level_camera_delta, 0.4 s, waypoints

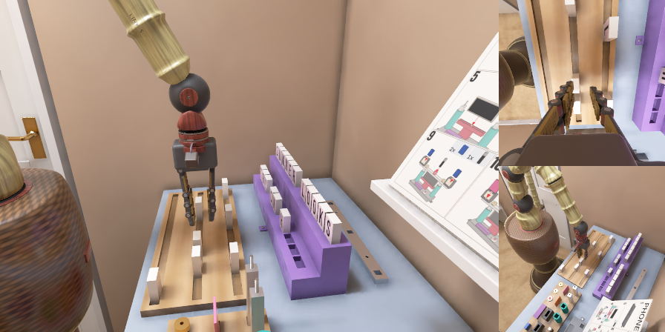R -121 374 628, 0 100 0, 99 0 13, 31. Base. Camera 1303, -1 38 93, 100 2 0

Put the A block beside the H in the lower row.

R485533496500500501500
